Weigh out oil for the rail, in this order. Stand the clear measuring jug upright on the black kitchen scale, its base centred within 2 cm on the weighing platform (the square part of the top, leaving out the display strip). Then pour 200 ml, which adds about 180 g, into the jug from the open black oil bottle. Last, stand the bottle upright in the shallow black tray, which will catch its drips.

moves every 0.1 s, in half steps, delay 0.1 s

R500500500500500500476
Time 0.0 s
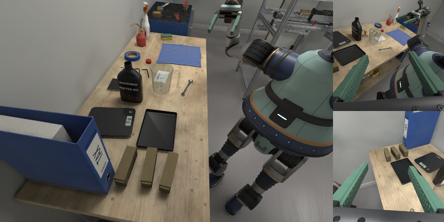C546 R559561430461537416413515547080e603607490 L601541319456533584576464554080e654586257

R496504502502504498500
R488512504504510494500
R480518507508516490500
R476524509510522488500
R472528509512526486500e508486506
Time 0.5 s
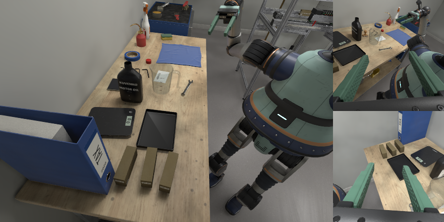C546 R555564431455543421419517556056e605606490 L601540319456533584576464554080e654586257

R468530511513530484500e488486506
R466532511513532482500e492480506
R466532513513530482500
R468534513513530484500
R470534513513530484500
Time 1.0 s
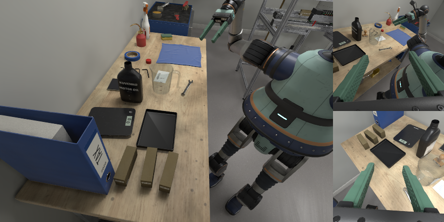C546 R546573434444559442441521578056e606600492 L601540319456533584576464554080e654586257

R470536515513530484500
R470540515515532483500
R472544513513532484500
R472546513513530482500
R472548513513530482500
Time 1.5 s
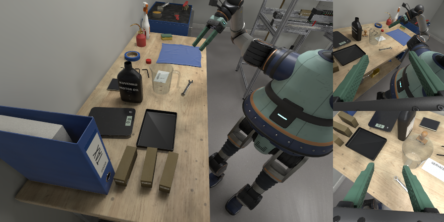C546 R538584437442575468470517594056e608590494 L601541319456533584576464554080e654586257

R472550515513530484500
R474554515513530484500
R476560513513530484500
R476566511512528486500
R478572511512524486500
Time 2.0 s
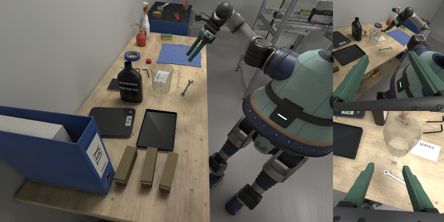C546 R530599441450587494501507600056e603577495 L601541319456533584576464554080e654586257

R484568511510520488500
R488558506506516492500
R494536504504510496500
R498514502
R500502500
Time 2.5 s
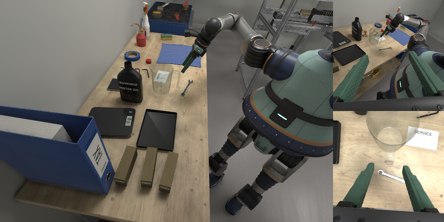C546 R527614443458591507516500599056e595571495 L601541319456533584576464554080e654586257

hold
hold
R496506500
R490518502500498500500
R486528504
R486538504
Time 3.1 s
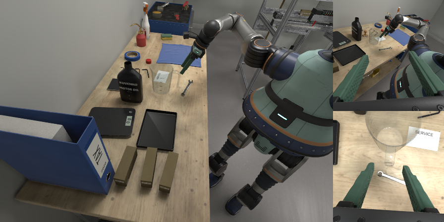C546 R525617443458591506515500599056e595571495 L601541319456533584576464554080e654586257

R486544502
R488546500500498500500
R490542500
R490542500
R492538500
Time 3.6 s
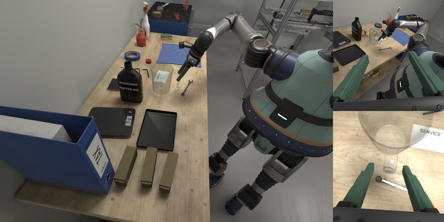C546 R521629444458591506515500599056e594570494 L601541319456533584576464554080e654586257

R494530502
R496518502
R498508500
R500502500
hold
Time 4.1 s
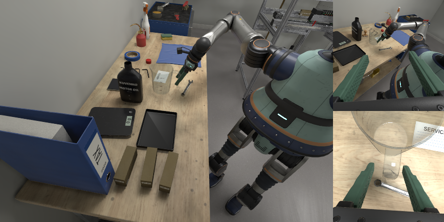C546 R520635444458591506515500599056e592570494 L601541319456533584576464554080e654586257

R500498500500500500460
R500500500500500500460
R500500500500500500460
R500500500500500500460
R500500500500500500464
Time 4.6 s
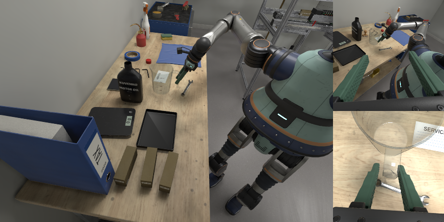C546 R520635444458591506515500599031e592570494 L601541319456533584576464554080e654586257

hold
hold
hold
R500486500e498508498
R498472494
R495462480500498502500
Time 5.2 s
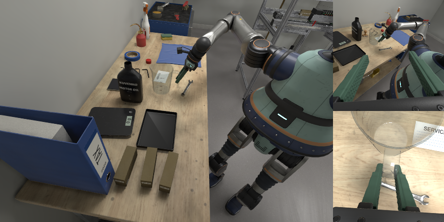C546 R520634444459591506515500599022e592570494 L601541319456533584576464554080e654586257

R493458464500496502500
R488460442500492500500
R485464422500488500500
R483470409500488502500
R483474401500486502500
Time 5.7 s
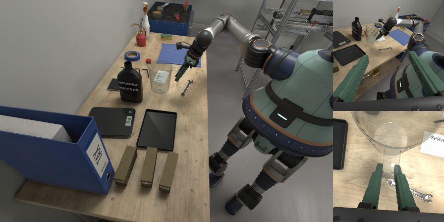C546 R518623431459591504509500600022e579572491 L601540319456533584576464554080e654586257

R480476393500486502500
R480478395500486502500
R477478399500486502500
R471478407498486502500
R457486423498484502500
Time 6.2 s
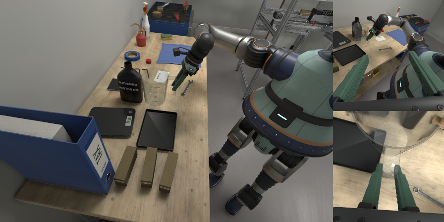C546 R513617403458591499496499600022e549579473 L601541319456533583576464554080e654586257

R440494442500484502500e462504451
R421502465500486502500
R405506481500486502500
R396512492500486502500
R392514498500486504500
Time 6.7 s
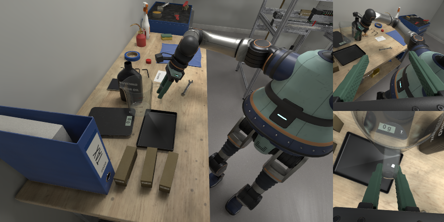C546 R495616389460591493482500598022e539581459 L601541319456533584576464554080e654586257

R390514500500484504500
R390514502500486504500
R402518501500488504500
R416522501500490504500
R438524502500492504500
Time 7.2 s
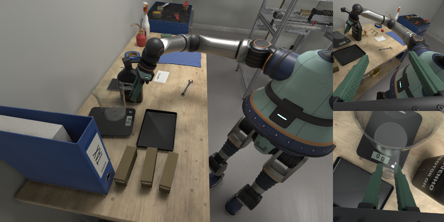C546 R467621387461591487469500595022e534584450 L601541319456533583576464554080e654586257

R458526501500494504500
R478524503
R490522502
R498512502
hold
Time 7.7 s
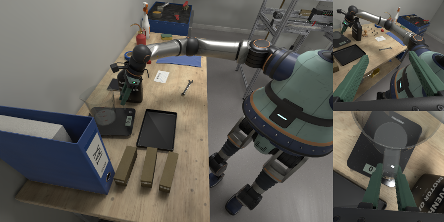C546 R457628387461591486465500594022e533586444 L601541319456533584576464554080e654586257

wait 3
R500498500
R502498496498500500500
R506498492
R506502492498500500500
R502508496
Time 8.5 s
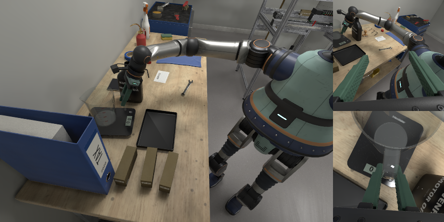C546 R458628387461591485465501594022e533586445 L601541319456533584576464554080e654586257

R500512500
R500512502
R500510502500500500500
R500498500500500500500
hold
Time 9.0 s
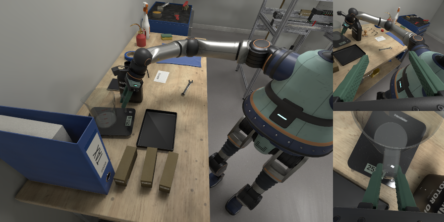C546 R458630386461591484465501594022e533587445 L601540319456533584576464554080e654586257

hold
hold
hold
hold
R500500500500500500534
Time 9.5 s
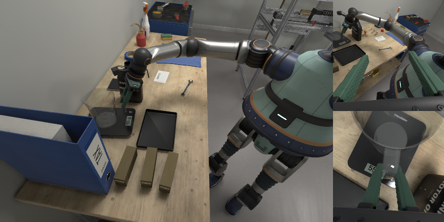C546 R458630386461591484465501594022e533587445 L601541319456533584576464554080e654586257

hold
hold
hold
hold
hold
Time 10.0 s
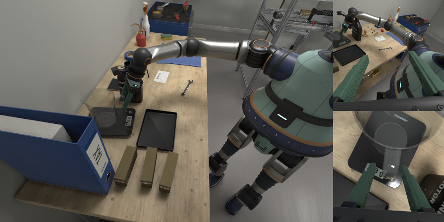C546 R458630386461591484465501594054e533587445 L601541319456533584576464554080e654586257

R500498500
R504486502
R508470502
R510454504
R512446504
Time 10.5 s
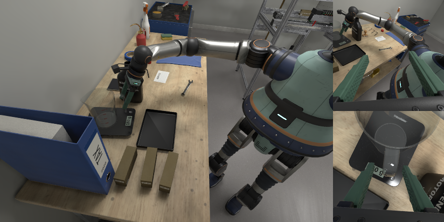C546 R459627386461591484465501594056e533586445 L601541319456533584576464554080e654586257

R512442506
R512442506
R510452504
R508464502
R504480500
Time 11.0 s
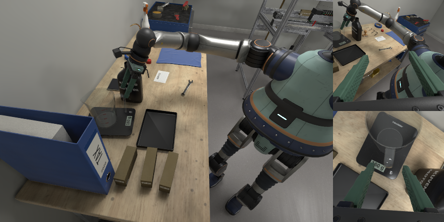C546 R462612388461591484465501594056e533581446 L601541319456533584576464554080e654586257

hold
hold
hold
R514494504500506504524
R530488507498512510500
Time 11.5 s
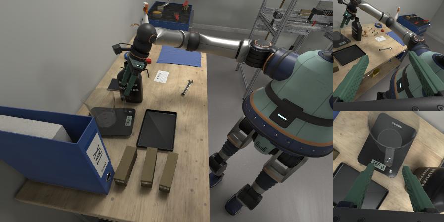C546 R463609388461591485466501594056e533580446 L601541319456533584576464554080e654586257

R543484517499516516500
R547484528499520520500
R545486540497524522500
R544488551497528522500
R534498559497528522500
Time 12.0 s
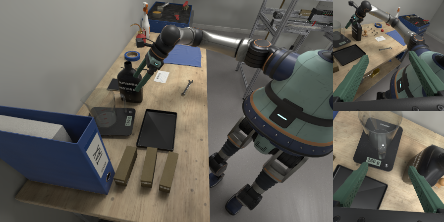C546 R474605396443582493484498599080e539580459 L601541319456533584576464554080e654586257

R526506567499528524500
R516512569499526522500
R506514566499522520500
R500516558499518516500
R498516546498514510500
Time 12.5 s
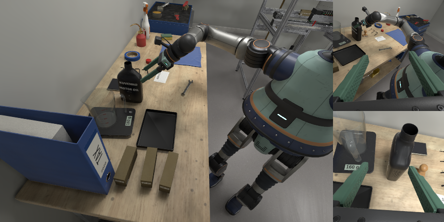C546 R479607414426567508509499600080e550580474 L601540319456533584576464554080e654586257

R497510526500508506500
hold
hold
hold
R488512504
R474526509
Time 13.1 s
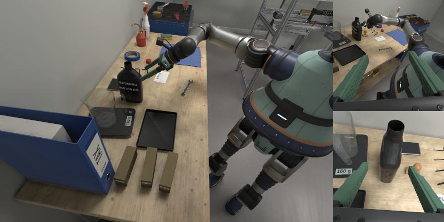C546 R478609419424564511514500599080e554579477 L601541319456533584576464554080e654586257

R464540511
R460548509
R456554509
R456556507
R458556507
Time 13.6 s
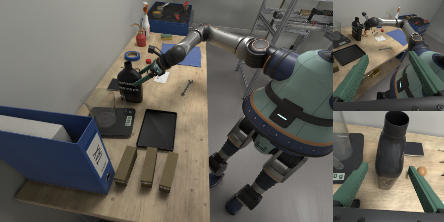C546 R469620421424564511515500599080e552580476 L601541319456533584576464554080e654586257

R460552505
R466544505
R474532505
R486516502
hold
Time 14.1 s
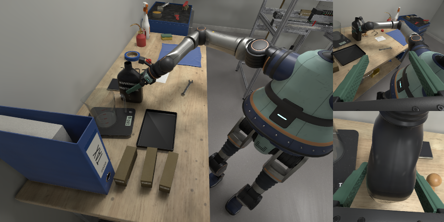C546 R459633423424565512515500599080e548584472 L601541319456533584576464554080e654586257

R500500500
hold
R500500502500500500460
R500500500500500500460
R500500500500500500460
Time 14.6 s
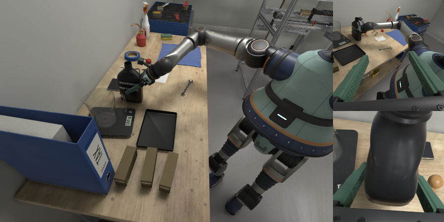C546 R458634423424564511515500599074e548584471 L601541319456533584576464554080e654586257

R500500500500500500460
R500500500500500500460
R500500500500500500490
R500500500500500500490
R500500500500500500490
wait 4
R500488500
R502476498
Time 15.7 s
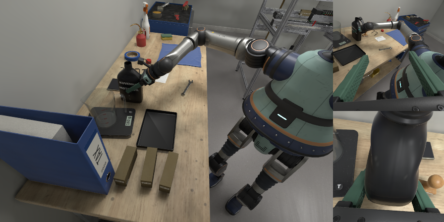C546 R458634423424564511515500599057e548584471 L601541319456533584576464554080e654586257

R508460492498498500500
R517452481494494500500
R531452467490490500500
R544460452488484498500
R560470438484478497500
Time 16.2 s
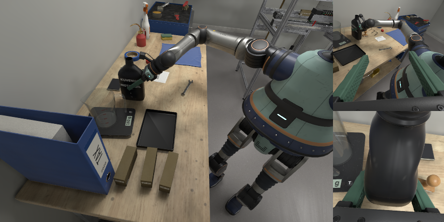C546 R462626419425566505510504599057e550582473 L601540319456533584576464554080e654586257

R570476428480476495500
R575482423478474493500
R575482419478472493500
R569482420478472493500
R555482420478472495500
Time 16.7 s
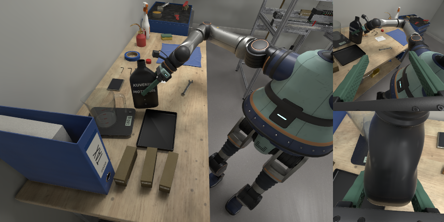C546 R480620400431569476488522597057e555579478 L601541319456533584576464554080e654586257

R527482421478472495500
R499480424478472493500
R468480427478474493500
R445478426476474495500e457516459
R431478426476472495500e452518446
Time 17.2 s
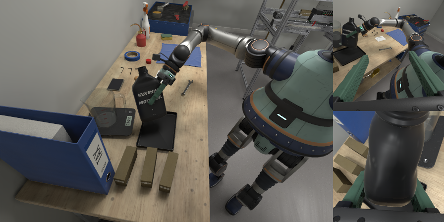C546 R484617379447565446466542584057e551581474 L601541319456533584576464554080e654586257

R426476428478474497500e450520436
R430480436478476495500e452524428
R432478440478478493500e455528419
R444482452478484491500e463522425
R463484461476488487500
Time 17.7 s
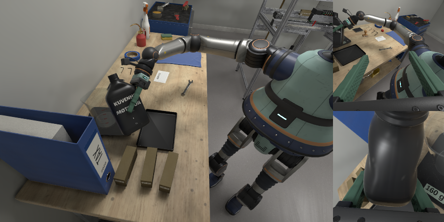C546 R466612360469555422451561562057e537588455 L601541319456533583576464554080e654586257

R481482473473492483500
R495484480473496481500
R504484486475500481500
R510484488477502481500
R512484490481502483500
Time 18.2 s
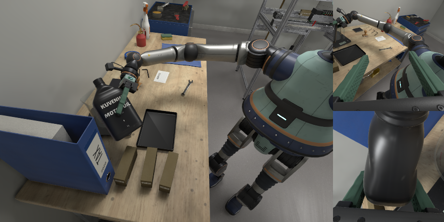C546 R461610352482538409458581542057e533593443 L601541319456533584576464554080e654586257

R510486494488500486500
R506488496492500492500
hold
hold
hold
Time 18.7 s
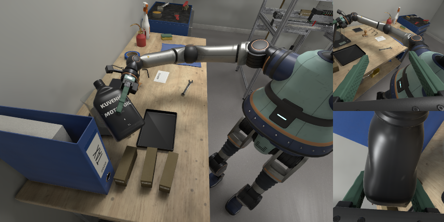C546 R463607350485531406467588534057e533594443 L601541319456533584576464554080e654586257

hold
hold
R502492502
hold
R504494500
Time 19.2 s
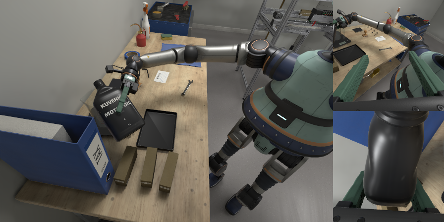C546 R463607350485531406467588534057e533594443 L601541319456533584576464554080e654586257

hold
hold
R502490500490500492500
R504484498483500485500
R506480496479500481500
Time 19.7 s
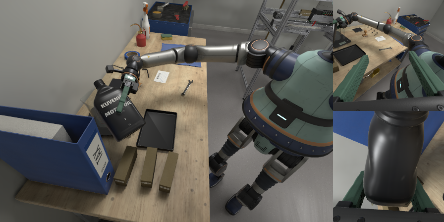C546 R463607350486528405469590532057e534595443 L601541319456533584576464554080e654586257

R506480494477500479500
R506486496481500483500
R504488496486500488500
R504492498490500492500
R504492500492500492500
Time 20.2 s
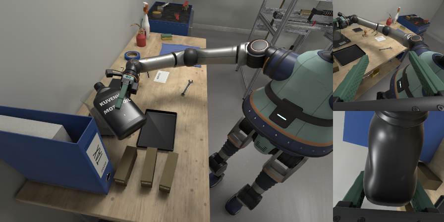C546 R464604349490514402485598516057e534598441 L601541319456533584576464554080e654586257

R502494500494500494500
R502494500494500496500
R502494500496500496500
R502494500496500498500
R502494500496500498500
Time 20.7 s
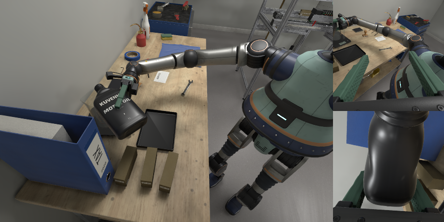C546 R464603349490510401490599511057e534599441 L601541319456533584576464554080e654586257

hold
R500494500498500498500
hold
R502494500
R502494500498500500500
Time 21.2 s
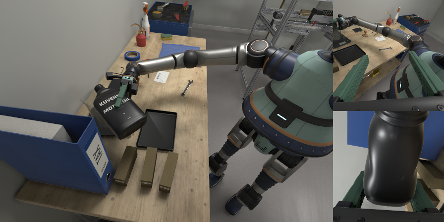C546 R464603349491509401492599509057e534600441 L601541319456533584576464554080e654586257

hold
hold
hold
hold
hold
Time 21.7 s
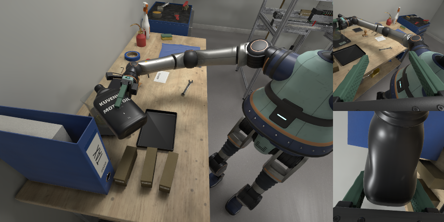C546 R464603349491508401492599509057e534600441 L601541319456533584576464554080e654586257

hold
hold
hold
hold
hold
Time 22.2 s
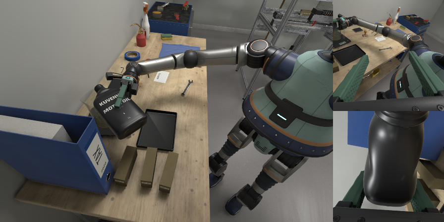C546 R464603349491508401492599509057e534600441 L601541319456533584576464554080e654586257

hold
hold
hold
hold
hold
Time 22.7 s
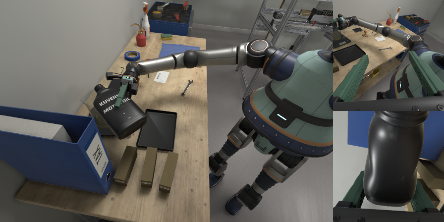C546 R464603349491508401492599509057e534600441 L601541319456533584576464554080e654586257

hold
hold
hold
hold
hold
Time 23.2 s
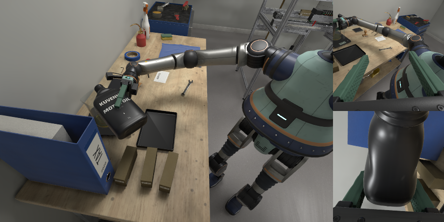C546 R464603349491508401492599509057e534600441 L601541319456533584576464554080e654586257

hold
hold
hold
hold
hold
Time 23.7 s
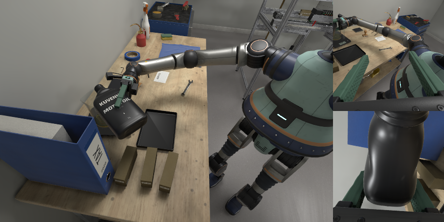C546 R464603349491508401492599509057e534600441 L601541319456533584576464554080e654586257

hold
hold
R502496500498500498500
R502494500496500498500
R502494500496500498500
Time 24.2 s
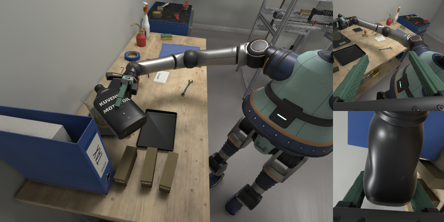C546 R464603349491508401492599509057e534600441 L601541319456533584576464554080e654586257

R502494500496500498500
R502496500496500496500
hold
hold
hold
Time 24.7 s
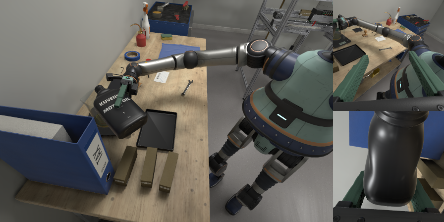C546 R464603349491506401495600506057e534601440 L601541319456533584576464554080e654586257

hold
hold
hold
hold
hold
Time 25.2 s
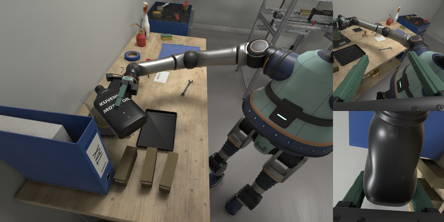C546 R464603349491506401495600506057e534601440 L601541319456533584576464554080e654586257

hold
hold
hold
hold
hold
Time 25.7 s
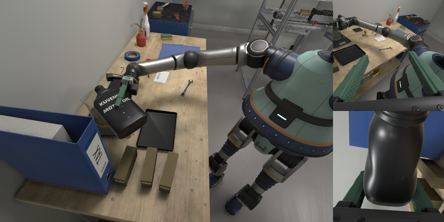C546 R464603349491506401494600506057e534601440 L601541319456533584576464554080e654586257

hold
hold
hold
hold
hold
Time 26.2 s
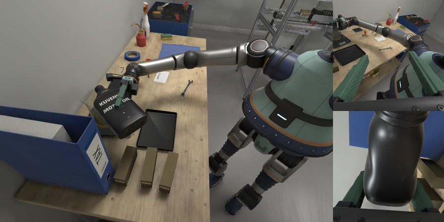C546 R464603349491506401494600506057e534601440 L601541319456533584576464554080e654586257

hold
hold
hold
hold
hold
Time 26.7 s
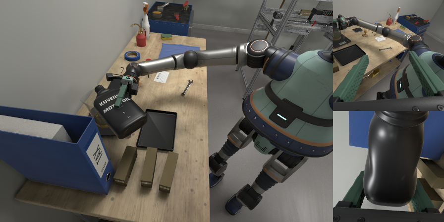C546 R464603349491506401494600506057e534601440 L601541319456533584576464554080e654586257

hold
hold
hold
hold
hold
